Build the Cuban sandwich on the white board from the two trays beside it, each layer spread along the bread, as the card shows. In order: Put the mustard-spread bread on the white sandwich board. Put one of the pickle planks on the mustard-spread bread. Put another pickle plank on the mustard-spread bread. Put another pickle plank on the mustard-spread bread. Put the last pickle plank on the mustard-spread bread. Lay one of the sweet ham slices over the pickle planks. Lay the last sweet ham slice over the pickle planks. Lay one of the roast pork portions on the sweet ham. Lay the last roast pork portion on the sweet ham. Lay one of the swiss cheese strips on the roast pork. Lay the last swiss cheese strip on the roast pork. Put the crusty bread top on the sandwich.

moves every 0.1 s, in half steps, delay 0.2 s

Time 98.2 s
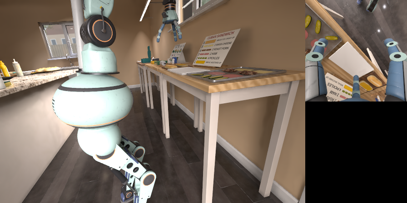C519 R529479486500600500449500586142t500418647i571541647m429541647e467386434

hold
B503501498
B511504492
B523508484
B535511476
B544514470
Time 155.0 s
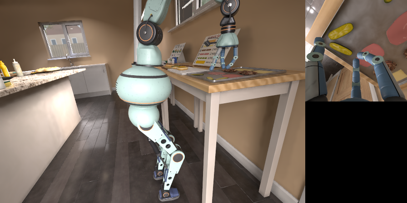C519 R588525426500600501590500544059t500411644i510506647m490506646e543393450

R500500500
hold
hold
R501520496
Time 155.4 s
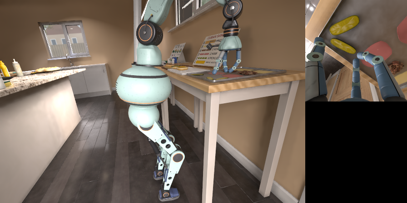C519 R588526425500600501590500544059t500411644i510506647m490506646e543394449

R501538494498500502500
R503538496
R500528500
R498514500
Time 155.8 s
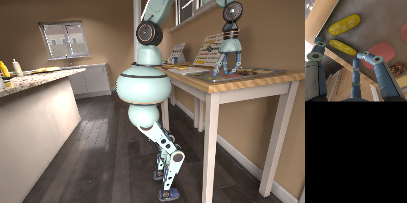C519 R588531424499600500590501544059t500411644i510506647m490506646e548397447

hold
Rm499500501
hold
Rt500503500m498500502
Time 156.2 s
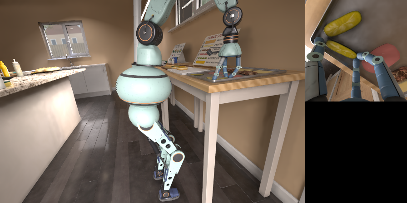C519 R588533424499600500590501544058t500411644i509506646m490506646e549397447

Rt500508503
Rt500513505m497500503
Rt500515504m495501502
Rt500512503m494501502
Rt500511502m493500502
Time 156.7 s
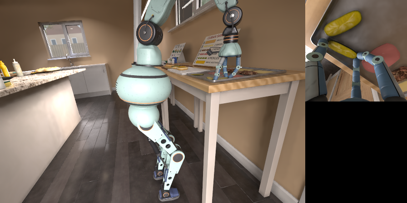C519 R588533424499600499590501544051t500422648i510506647m491506647e548397447

R500506500t500512501m493500502
Rt500513501i501500500m492500502
Rt500515501
Rt500517500
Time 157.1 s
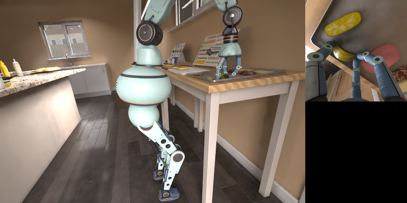C519 R588533424499600499590501544043t500435650i509506646m490506646e549397447

Rt500518500m494499503
Rt500518499m496499503
hold
Rt500504497m502501499
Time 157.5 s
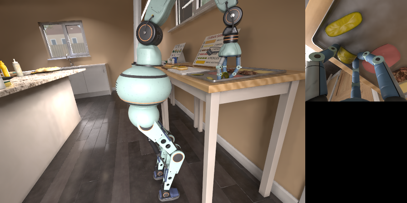C519 R588532424498600499590502544034t500450649i510506646m488505647e549397447

Rt500498496m503502499
Rt500495496m504503499
Rt500500498m503504499
Rt500503500m501503500
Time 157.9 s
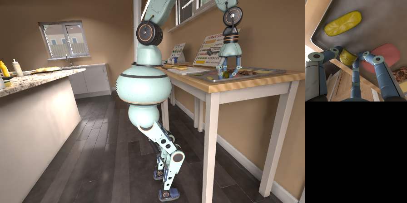C519 R588533424499600499590501544031t500451645i510506646m492506646e549397447

Rt500504501m498502501
hold
hold
R500498498
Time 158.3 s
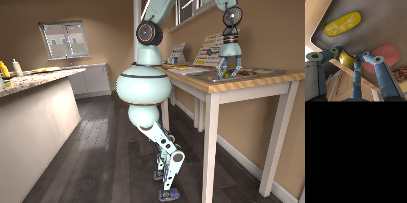C519 R588533424499600500590501544029t500454646i509506646m493508645e549397447

R500488498500500498500t500500501m495496502
R500472500m495495502
R500460500m499497500
R500468500t500501500m502500499
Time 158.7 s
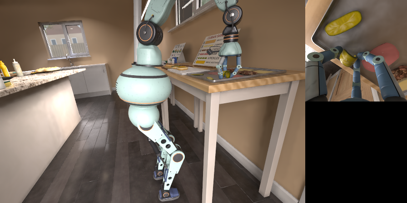C519 R588529424500600500590500544032t500454647i510506646m487505648e546396448

hold
hold
hold
hold
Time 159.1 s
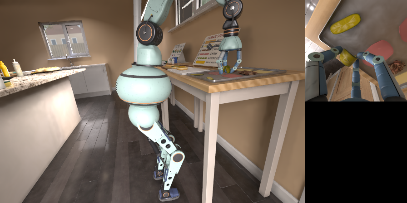C519 R588526424500600500590500544031t500454647i510506646m489506647e544394449

R499476508500502500500
R496454522500504500500
R487452553500512500500
R479462584502518500500
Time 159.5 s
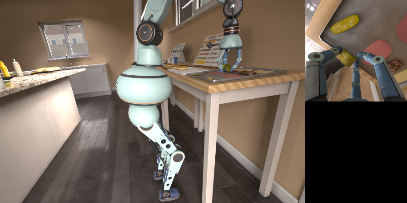C519 R588520427500600500591500542031t500454647i510506646m489506647e540391452

R475478607502522500500
R471492617502526502500
R470500623502528502500
R472500625502528500500
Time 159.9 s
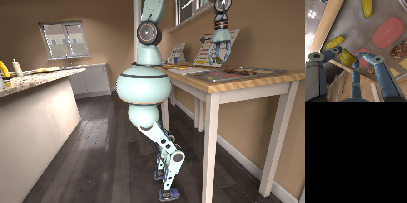C519 R583516447500600500596500527031t500454647i510506646m489506647e530386461

R470500625502528500500
R470500625502526500500
R470502627502526500500
R470502627502528500500
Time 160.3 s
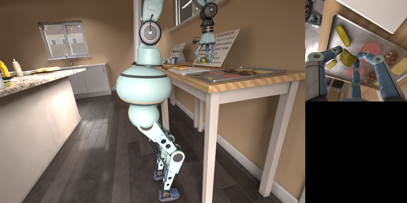C519 R576515477500600499600500505031t500454647i510506646m489506647e524384468

R470500627504528501500
R470500625504526501500
R470502625502526500500
R470502625502528500500
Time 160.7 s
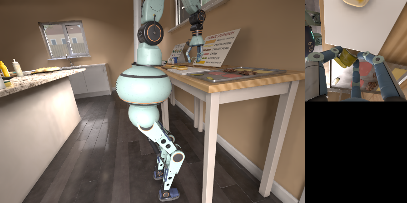C519 R569515504500600499599499484031t500454647i510506646m489506647e524385474

R470502625504528503500
R470502625504526501500
R470502623502526500500
R473506619502526502500
